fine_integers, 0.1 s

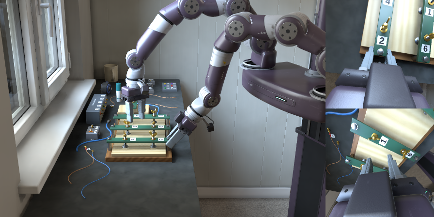R 510 -318 122, 1 1 -100, -97 -24 -1, 43. L 420 -194 55, 57 -24 -79, -38 -92 0, 34. Base. Camera 981 1051 687, -37 -86 -34, -92 39 0
50962,-31797,12204,-24650,19304,-29,4274,41959,-19354,5502,27966,-5585,9658,3386,0,0,0

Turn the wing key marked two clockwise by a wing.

50635,-30626,12382,-28355,13262,31,4274,41946,-19402,5456,27967,-5596,9627,0,3,-2,-1
